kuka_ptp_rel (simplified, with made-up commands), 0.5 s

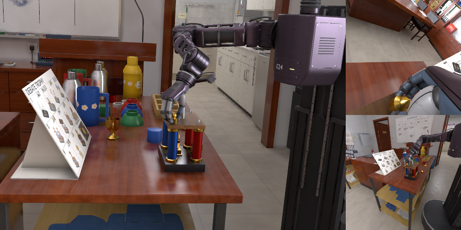R joints 85 41 -102 118 43 -65 76, 490 -64 928, 0 0 -100, 97 26 0, 17, tips 12 24 104, 20 54 105, 5 53 104, -8 33 49, -18 34 43. Torso joints 683. Base. Camera 1051 1065 1245, -43 -87 -23, -90 43 5

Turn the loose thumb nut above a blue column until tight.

PTP_REL {A1 6.58, A2 3.87, A3 -7.73, A4 -4.92, A5 14.94, A6 24.95, A7 -34.02}
GRIP(27.5)
SET_thumb({thumb_x -2.3, thumb_y -16.6, thumb_z 3.4})
SET_index({index_x 1.1, index_y 11.5, index_z 2.1})
SET_middle({middle_x 0.0, middle_y 9.7, middle_z 2.3})
SET_ring({ring_x 0.0, ring_y 0.0, ring_z 1.1})
SET_little({little_x -0.2, little_y -0.1, little_z 1.2})
